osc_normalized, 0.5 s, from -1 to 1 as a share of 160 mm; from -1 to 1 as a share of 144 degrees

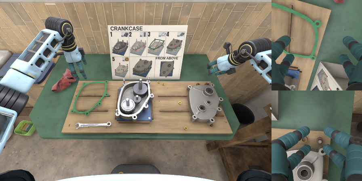R 587 -410 127, 40 4 -91, 6 -100 -1, 22, tips 19 -19 131, 19 19 131, -19 19 131, -19 -19 131. L 580 280 140, 1 0 -100, 97 23 1, 85, tips 18 51 131, 19 -51 131, -19 -50 131, -19 51 131. Base. Head 0 55. Camera 127 -1 607, 57 0 -82, 0 -100 0

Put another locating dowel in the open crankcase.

[0.005, -0.027, -0.192, 0.000, 0.001, -0.003, 0.61, 0.000, 0.000, 0.000, 0.000, 0.000, 0.000, 0.000, 0.000, 0.000, 0.000, 0.000, 0.000, 0.000, 0.000, 0.000, 0.000, 0.000, 0.000, -0.52, 0.000, 0.000, 0.000, 0.000, 0.000, 0.000, 0.000, 0.000, 0.000, 0.000, 0.000, 0.000, 0.000, 0.000, 0.000, 0.000, 0.000]
